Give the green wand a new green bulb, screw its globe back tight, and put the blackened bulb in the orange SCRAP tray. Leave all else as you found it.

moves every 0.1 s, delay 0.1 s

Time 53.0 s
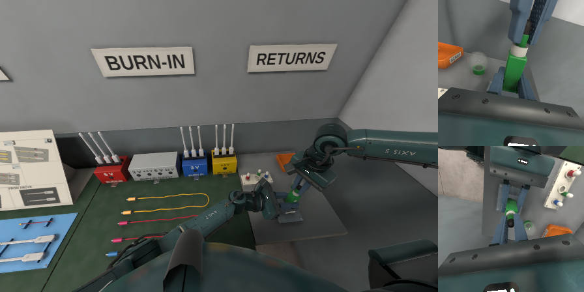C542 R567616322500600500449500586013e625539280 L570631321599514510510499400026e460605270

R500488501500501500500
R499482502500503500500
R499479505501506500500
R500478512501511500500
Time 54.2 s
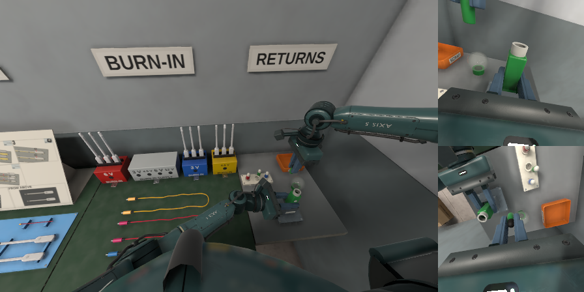C542 R567611342500600500503500600013e618535291 L570631321599514510510500400026e460605270

R500513519500518500500
R501516517500518500500
R500519515500517500500
R500521511500517500500
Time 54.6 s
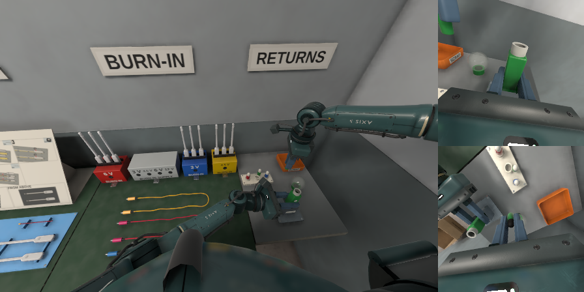C542 R568618350500600500530500595013e614537297 L570631321599514510510500400026e460605270

R500522508501518500500
R500523505501518500500
R500523502500517500500
R500523501500517500500
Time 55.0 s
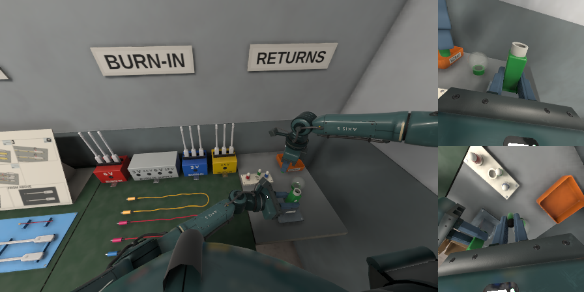C542 R568629352500600500557500582013e611541300 L570631321599514510510500400026e460605270

R500523501500517500500
R500524500500517500500
R500524500500516500500
R500524500500510500500
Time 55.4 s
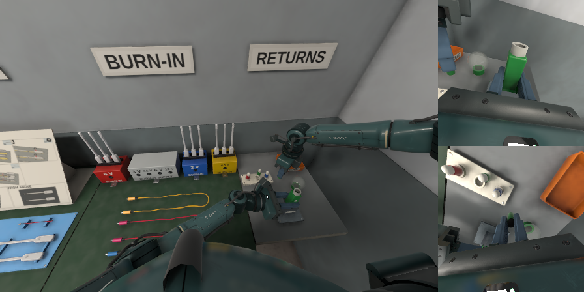C542 R568640352500600500575500566013e609545302 L570631321599514510510500400026e460605270

R500523500e493509505
R499518500e494505504
R500512500e496504503
R500507500e499502500
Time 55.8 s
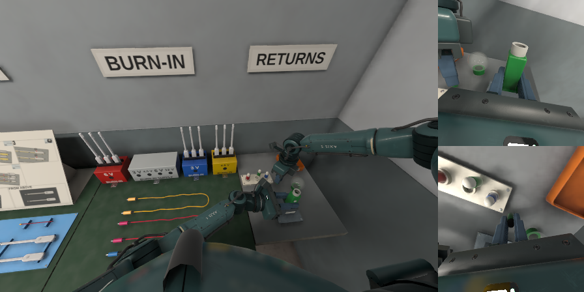C542 R568647352500600500576500565013e606549304 L570631321599514510510500400026e460605270

Re499501501
hold
hold
R500502500500500501515
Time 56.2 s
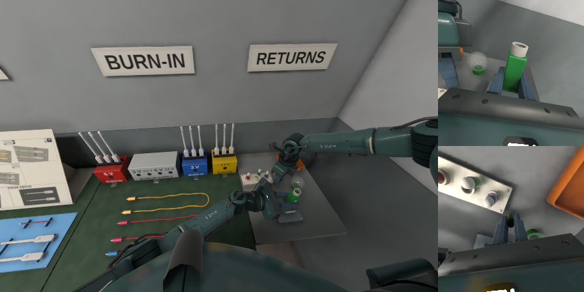C542 R568646353500600500576500565013e606549305 L570631321599514510510500400026e460605270

R500500500
R500492500
R500481500
R499471500
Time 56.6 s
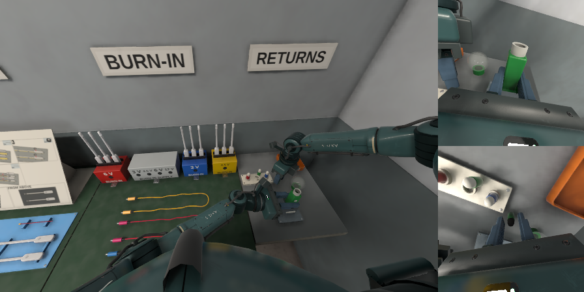C542 R568643352500600500576500565028e607547303 L570631321599514510510500400026e460605270

R495467502500501500500
R484475507500503500500
R474487511500503499500
R465497515500503499500
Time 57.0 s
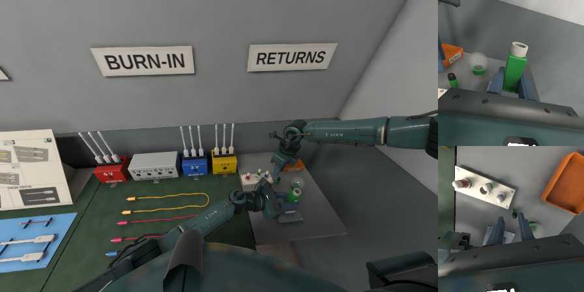C542 R559632356500600501578499562028e605543305 L570631321599514510510500400026e460605270

R462502516499504500500
R469503512499504500500
R480502508
R491501504
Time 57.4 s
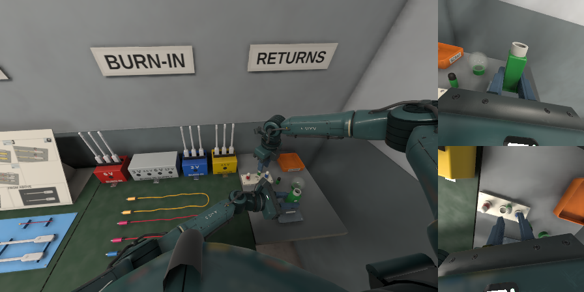C542 R548633361501600500581500559028e595545312 L570631321599514510510500400026e460605270

hold
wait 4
R501500500
hold
hold
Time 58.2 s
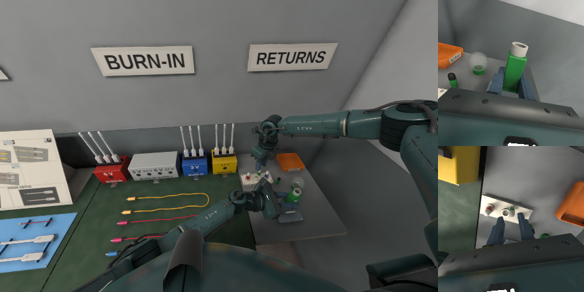C542 R548633361500600500581500559028e594545313 L570631321599514510510500400026e460605270

hold
R500506500
R501512501e497504501
R501517501e495505502
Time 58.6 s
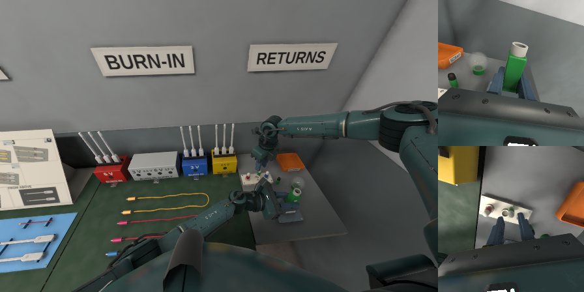C542 R548636361500600500581500559028e593547313 L570631321599514510510500400026e460605270

R500519501
R499516500
R500511500
R500506500
